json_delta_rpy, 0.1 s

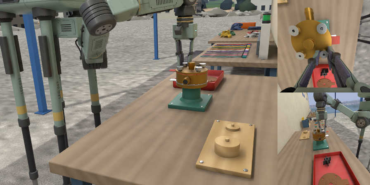R 627 48 163, 0 0 -100, -100 7 0, 23. Base. Camera 901 -967 350, -41 86 -29, 91 42 -5

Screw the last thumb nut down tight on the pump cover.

{"arm": {"position": {"x": 0.5, "y": 0.3, "z": 0.9}, "rotation": {"roll": 0.0, "pitch": 0.0, "yaw": -0.2}, "grip": 0.16}}
